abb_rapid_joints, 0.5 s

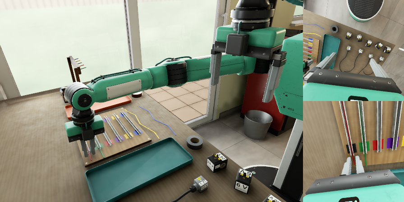R joints 87 27 -76 28 77 -90 -81, 823 -436 29, 6 -1 -100, -99 16 -6, 14. L joints 123 2 -95 68 -58 98 -113, 572 -83 303, 0 0 -100, 0 100 0, 110. Torso joints 494. Camera 949 102 476, -53 -71 -46, -78 62 -5
T_ROB_R: MoveAbsJ [87.2,27.1,-75.7,28.0,76.8,-89.9,-80.7], vmax, fine, tool0;
T_ROB_R: g_MoveTo 14.5;
T_ROB_L: MoveAbsJ [122.8,2.4,-95.4,68.5,-58.2,98.4,-113.1], vmax, fine, tool0;
T_ROB_L: g_MoveTo 110.0;
Set_torso [494.2];

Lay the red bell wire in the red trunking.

T_ROB_R: MoveAbsJ [86.4,26.9,-75.4,27.7,76.7,-89.1,-80.9], vmax, fine, tool0;
T_ROB_L: MoveAbsJ [122.7,2.4,-95.4,68.4,-58.2,98.4,-113.1], vmax, fine, tool0;
